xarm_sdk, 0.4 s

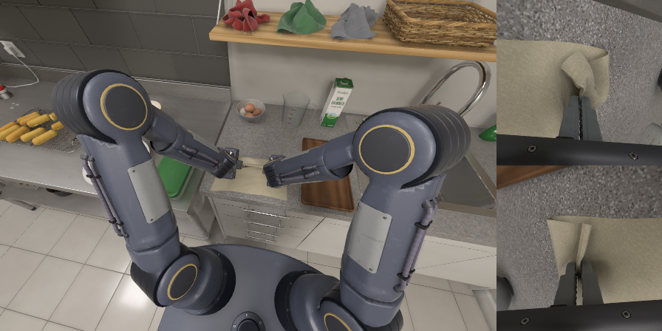R 480 -8 30, 61 1 -79, -79 -1 -61, 6. L 481 160 31, 62 0 -79, 79 0 62, 2. Base. Head 11 54. Camera 45 15 636, 58 12 -81, 20 -98 0
right.set_servo_cartesian([479.7, -7.7, 29.8, -142.2, 0.1, -89.4])
right.set_gripper_position(48)
left.set_servo_cartesian([481.1, 159.5, 30.6, 141.9, -0.1, 90.2])
left.set_gripper_position(14)
base.move(0.0, 0.0, 0.0)
head.move(11.4, 53.7)

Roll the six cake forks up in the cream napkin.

right.set_servo_cartesian([478.7, -7.6, 30.1, -141.7, 0.2, -89.4])
right.set_gripper_position(79)
left.set_servo_cartesian([481.2, 159.7, 30.8, 141.9, -0.1, 90.2])
left.set_gripper_position(130)
base.move(0.0, 0.2, 0.0)
